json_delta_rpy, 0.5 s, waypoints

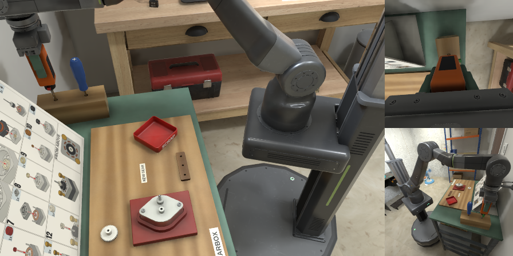R 717 168 1035, 0 0 -100, 42 -91 0, 42. Base. Camera 178 780 1564, 15 -67 -73, -98 -22 0

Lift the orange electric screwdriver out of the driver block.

{"arm": {"position": {"x": -35.5, "y": 28.6, "z": 74.9}, "rotation": {"roll": 0.1, "pitch": -0.1, "yaw": 0.0}, "grip": 0.29}}
